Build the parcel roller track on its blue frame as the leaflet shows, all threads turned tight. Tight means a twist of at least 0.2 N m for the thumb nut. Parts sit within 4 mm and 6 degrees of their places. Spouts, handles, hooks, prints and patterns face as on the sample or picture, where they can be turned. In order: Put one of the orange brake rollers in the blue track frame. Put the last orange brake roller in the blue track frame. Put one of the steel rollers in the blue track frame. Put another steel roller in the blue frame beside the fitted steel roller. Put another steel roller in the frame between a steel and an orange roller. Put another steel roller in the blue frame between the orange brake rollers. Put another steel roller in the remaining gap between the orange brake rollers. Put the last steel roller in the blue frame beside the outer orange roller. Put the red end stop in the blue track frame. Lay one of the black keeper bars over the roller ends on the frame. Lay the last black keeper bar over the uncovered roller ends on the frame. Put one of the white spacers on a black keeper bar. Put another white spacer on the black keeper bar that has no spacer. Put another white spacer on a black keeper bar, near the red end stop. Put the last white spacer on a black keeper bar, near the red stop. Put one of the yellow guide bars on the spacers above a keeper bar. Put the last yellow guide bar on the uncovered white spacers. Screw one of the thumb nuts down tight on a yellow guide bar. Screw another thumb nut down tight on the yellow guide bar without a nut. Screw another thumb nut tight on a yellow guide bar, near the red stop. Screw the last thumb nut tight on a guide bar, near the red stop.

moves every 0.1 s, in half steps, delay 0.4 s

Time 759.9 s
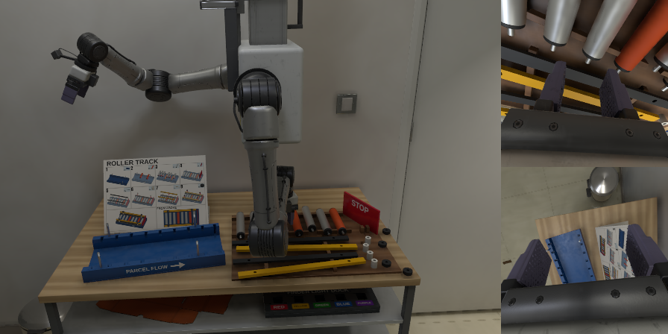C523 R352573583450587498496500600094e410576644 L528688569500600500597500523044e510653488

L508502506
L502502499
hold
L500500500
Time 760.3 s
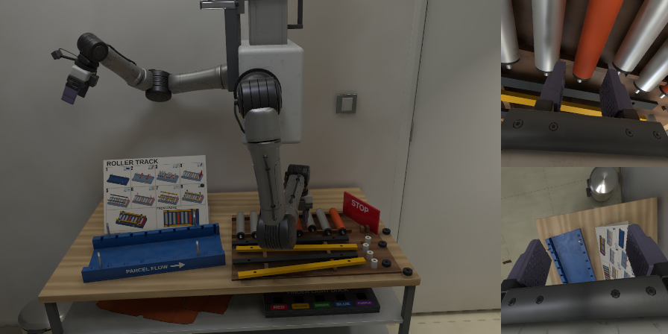C523 R352573583450587498496500600094e410576644 L540690577500600500599500511044e516654498

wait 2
L499506511500502500500
L497512524500506500500
L495520533500508500500
L496526535500508500500
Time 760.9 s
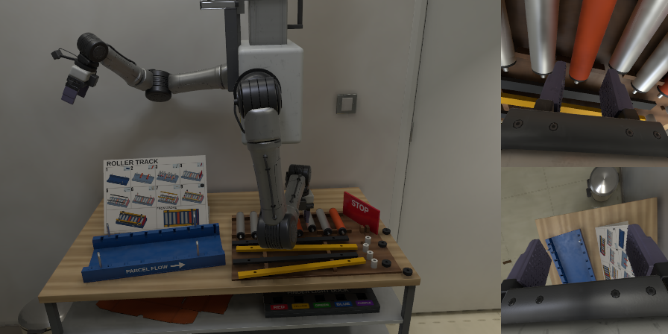C523 R352573583450587498496500600094e410576644 L541691577500600500599500510044e516654499

L499532523
L499532511
L499528502
L500522500
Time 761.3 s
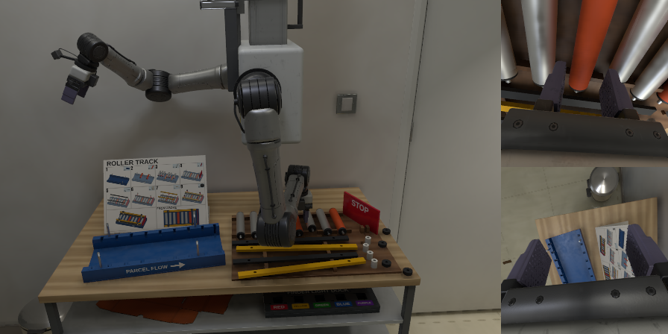C523 R352573583450587498496500600094e410576644 L540693581500600500600500507044e516654503

L500512500
hold
hold
L500500500500500500481
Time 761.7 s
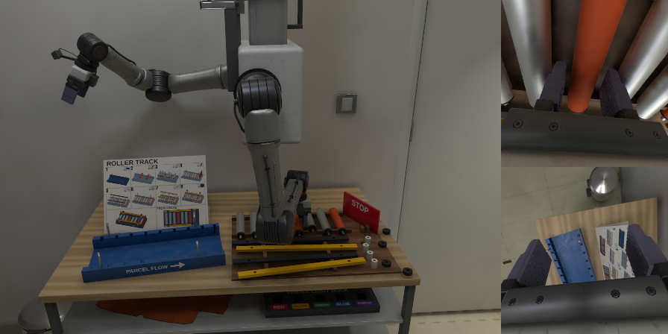C523 R352573583450587498496500600094e410576644 L540700584500600500600500505044e515654506

hold
L500502500
hold
hold
hold
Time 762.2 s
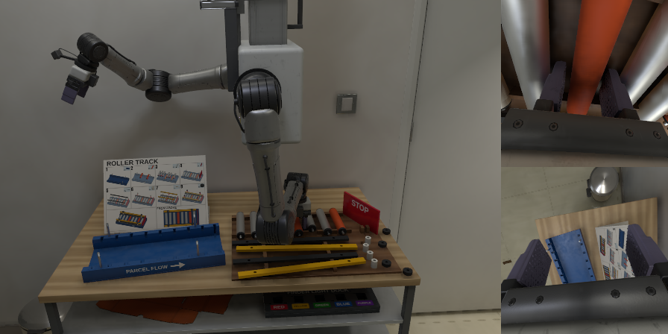C523 R352573583450587498496500600094e410576644 L540701584500600500600500505044e515654506

hold
L500500500501500502494
hold
hold
hold
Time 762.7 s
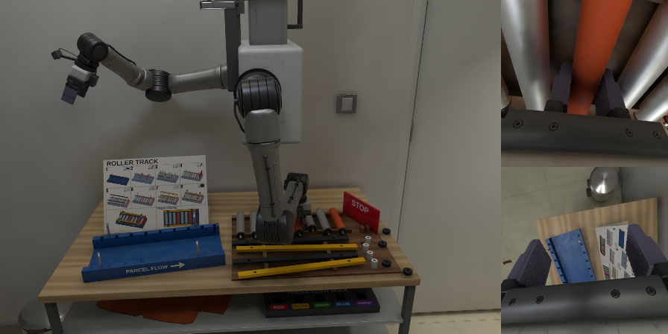C523 R352573583450587498496500600094e410576644 L540701584500600500600500505031e515654506

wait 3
L500482500e492500502
L500462500
L496442499
L489434497
L467444489
